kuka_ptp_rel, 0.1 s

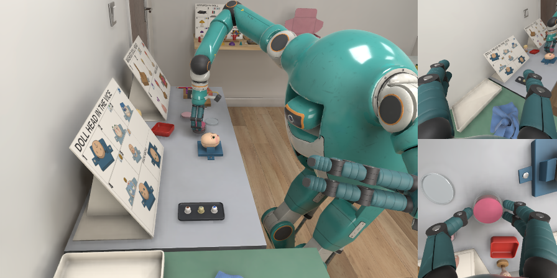R joints 64 107 -64 134 -96 61 169, 335 -370 788, 1 0 -100, 50 87 0, 52, tips 0 -35 145, 12 35 147, -12 34 146. L joints 26 51 60 108 -61 86 -147, 412 411 1118, 62 -79 -7, -73 -54 -41, 126, tips 0 75 145, 12 -74 147, -12 -74 147. Torso joints 402. Base. Camera 676 667 1346, -30 -81 -50, -94 33 3

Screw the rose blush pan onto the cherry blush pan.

R: PTP_REL {A1 0.09, A2 0.12, A3 0.07, A4 0.07, A5 0.17, A6 0.07, A7 -0.05}
R: GRIP(37.4)
R: SET_thumb({thumb_x 0.0, thumb_y -5.0, thumb_z 1.0})
R: SET_index({index_x 0.0, index_y 4.0, index_z 1.0})
R: SET_middle({middle_x 0.0, middle_y 3.0, middle_z 1.0})
